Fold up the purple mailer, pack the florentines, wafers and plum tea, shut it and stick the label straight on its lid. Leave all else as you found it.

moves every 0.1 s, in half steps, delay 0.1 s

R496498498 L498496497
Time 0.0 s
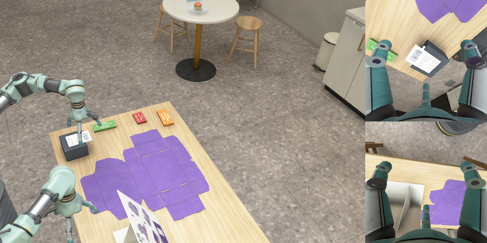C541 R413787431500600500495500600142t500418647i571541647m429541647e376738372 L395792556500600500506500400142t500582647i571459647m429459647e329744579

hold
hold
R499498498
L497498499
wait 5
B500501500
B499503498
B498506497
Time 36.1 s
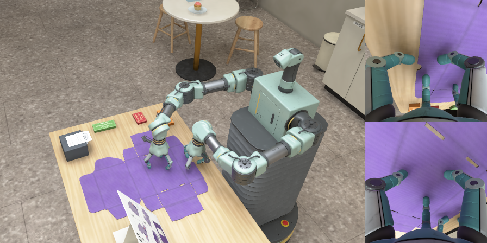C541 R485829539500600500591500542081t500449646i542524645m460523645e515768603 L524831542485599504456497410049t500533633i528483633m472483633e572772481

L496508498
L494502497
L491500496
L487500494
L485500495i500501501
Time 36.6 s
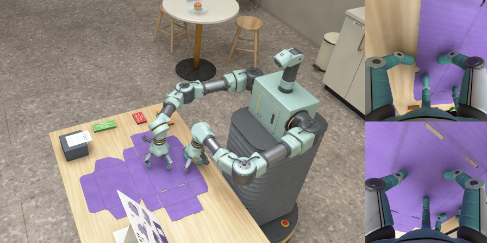C541 R485829539500600500591500542081t500449646i542524645m460523645e515769603 L523832541485599504456497410049t500533633i528483633m472483633e572772481

L490500494
L494500497499500503500
L496496498495498515500
L499492498490498527500i498503501
L499488498486498536500i498504501
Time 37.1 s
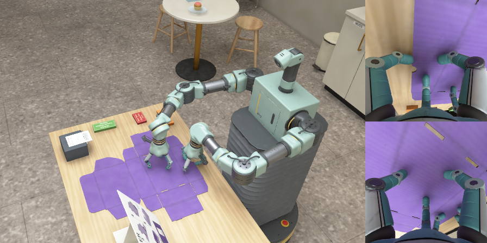C541 R485829539500600500591500542081t500449646i542524645m460523645e515769603 L522831541482598503456495410051t500533633i530481634m472483633e572772481

L502486499483498538500i497505500
L502484499484498540500
L500482500484498537500i496507499e497468499
L496480498490500527500i495507499e497460502
L494480497495500515500i494508498e496462505
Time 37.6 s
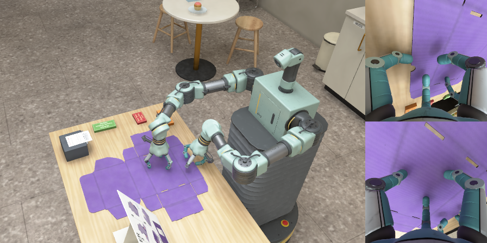C541 R485829539500600500591500542081t500449646i542524645m460523645e515769603 L522828541457590492462473412052t500533633i532480635m472483633e572766481

L494478497i493508497
Rt500499500i503503501m495503501 L494478497i492509496
Rt500499501i504503502m494504502 L494480497i491509496
Ri505504502m493505502 L494488497i490509496
Rt500498501 Li490509495
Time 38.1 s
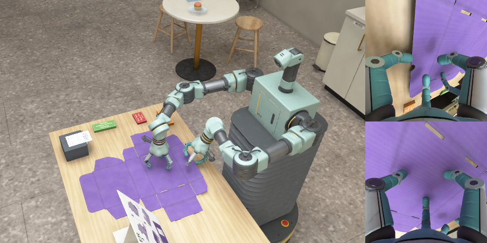C541 R485828539500600500591500542082t500449646i542524646m459523646e515768603 L521825540454588490463471412052t500533633i532482635m472483633e572763481

Ri506505502m492506501 Li490509495
Ri507505502m491507501 Li489509494
Ri508505502m490507501 Li489509495
Ri508506502m490507501 Li489510495
Ri509506501m490506500
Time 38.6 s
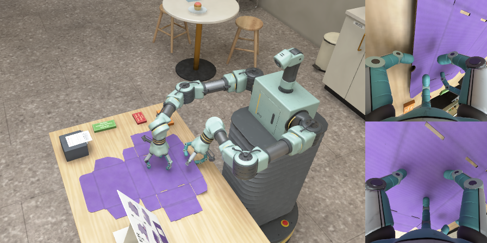C541 R485828539500600500591500542085t500447647i542524647m457525647e515768603 L522825540454588490463471412051t500533633i530483634m472483633e572763481

Rt500501499i510506501m490506500 L492492498500502500500i489510495
Ri510507501 L483482491506502490500
L474470487513504479500
Ri510508501m497502500 L462460483520506470500i489507494
Rm501500501 L460458484524506470500
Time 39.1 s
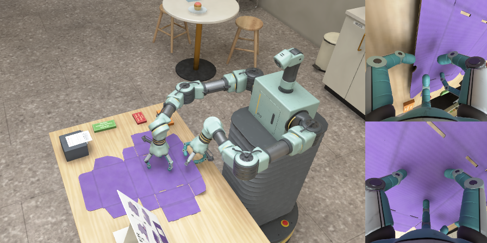C541 R485828539500600500591500542093t500448646i546523646m447530646e516768602 L520823539461592495460478411048t500533633i528486634m472483633e573762479

Ri508510501m503499501 L458458483523506480500
Rm504499501 L458462483521506492500i491505496
Ri507511500m505498500 L458468480516506507500i492504497
Rm506497500 L463474475511506515500
Ri506512500m507497500 L468480468507508519500i495502499
